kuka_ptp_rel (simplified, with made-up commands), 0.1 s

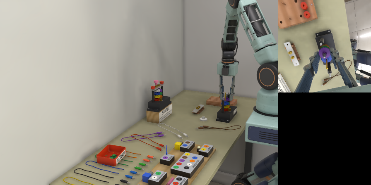R joints 30 31 -25 113 20 40 23, 313 -348 779, 0 0 -100, -100 1 0, 35. Torso joints 236. Base. Camera -141 1310 1358, 49 -82 -31, -86 -50 -5

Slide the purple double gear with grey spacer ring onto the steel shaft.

PTP_REL {A1 0.09, A2 0.20, A3 0.10, A4 0.00, A5 0.12, A6 -0.19, A7 -0.10}
GRIP(26.7)
